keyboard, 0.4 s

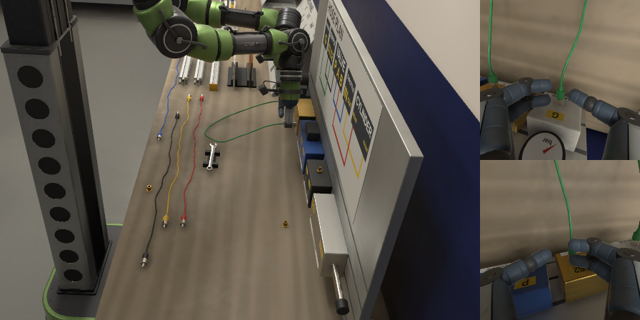R 170 719 1215, 2 97 23, -1 -23 97, 21, tips 0 -20 130, 12 19 131, -12 19 130. L 166 719 1383, 1 97 -23, -1 24 97, 22, tips 0 20 130, 12 -19 131, -12 -19 131. Base. Camera 826, 3 58 81, 100 -5 0

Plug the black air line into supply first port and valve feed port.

R> a49 r11 s78 i1 e15 j1 x1 L> a48 r10 s3 q13 x1
